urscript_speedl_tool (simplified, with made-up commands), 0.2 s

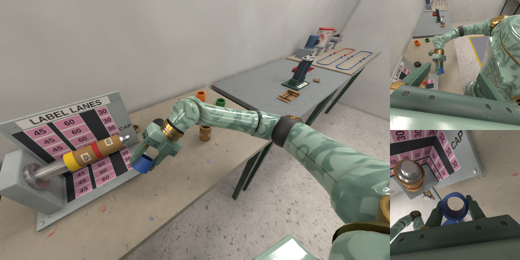R -158 362 239, -67 62 -40, 63 77 14, 52. L -245 83 57, 74 52 44, 38 21 -90, 110. Base. Camera 449, 0 68 73, 100 0 0

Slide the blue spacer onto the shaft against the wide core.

right: speedl(in_tool([0.078, -0.003, -0.059, 0.48, -0.08, 0.51]), a=5)
right: rq_move(160)
left: speedl(in_tool([0.000, 0.000, 0.000, 0.00, 0.00, 0.00]), a=5)
left: rq_move(0)
set_base([0.000, 0.000, 0.00])
